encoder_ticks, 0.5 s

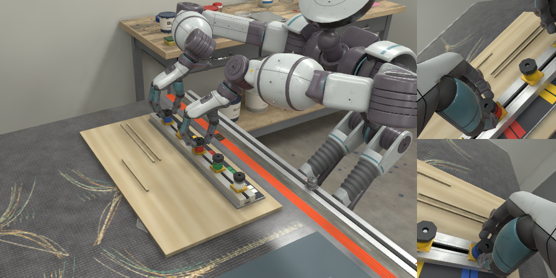R joints 136 58 -89 128 60 -90 84, 691 -206 90, 4 0 -100, 96 -27 4, 24, tips 19 34 153, 33 79 155, 9 78 154. L joints 150 40 -105 122 67 -65 72, 692 17 89, 3 0 -100, -95 30 -3, 26, tips 23 -34 154, 34 -81 155, 9 -80 154. Torso joints 269. Base. Camera 1296 1042 806, -45 -73 -52, -85 52 1
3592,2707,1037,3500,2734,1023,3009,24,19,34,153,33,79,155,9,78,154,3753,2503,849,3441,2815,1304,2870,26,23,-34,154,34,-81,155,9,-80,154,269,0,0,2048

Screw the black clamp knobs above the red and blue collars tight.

3576,2788,1053,3466,2866,1290,2543,32,20,30,153,33,85,155,9,84,155,3772,2432,838,3436,2810,1131,3155,33,22,-30,153,34,-86,155,9,-86,153,269,0,0,2048
